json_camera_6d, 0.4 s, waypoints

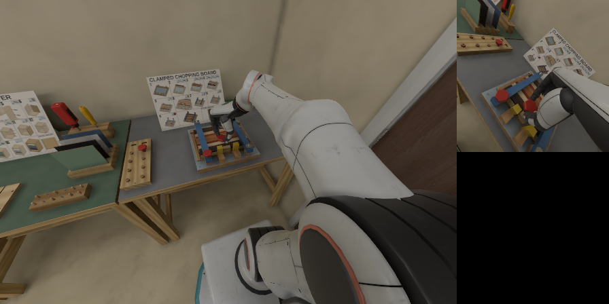R -28 -69 674, -2 66 75, -67 -56 48, 18, tips 21 39 176, 22 93 178, 9 64 89, -15 60 80, -31 60 72. Base. Head -19 47. Camera 595, 0 -68 -73
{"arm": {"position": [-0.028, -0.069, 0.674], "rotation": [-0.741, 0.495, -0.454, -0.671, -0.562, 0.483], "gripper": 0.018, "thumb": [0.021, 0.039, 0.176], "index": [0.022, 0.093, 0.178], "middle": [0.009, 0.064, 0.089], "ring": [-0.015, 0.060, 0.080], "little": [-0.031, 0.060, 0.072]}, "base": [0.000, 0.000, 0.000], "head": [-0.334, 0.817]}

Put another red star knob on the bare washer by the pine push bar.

{"arm": {"position": [0.069, -0.085, 0.671], "rotation": [-0.769, 0.474, -0.429, -0.639, -0.572, 0.514], "gripper": 0.003, "thumb": [0.023, 0.049, 0.174], "index": [0.023, 0.083, 0.176], "middle": [0.009, 0.064, 0.089], "ring": [-0.015, 0.061, 0.080], "little": [-0.031, 0.060, 0.072]}, "base": [0.000, 0.000, 0.000], "head": [-0.334, 0.817]}
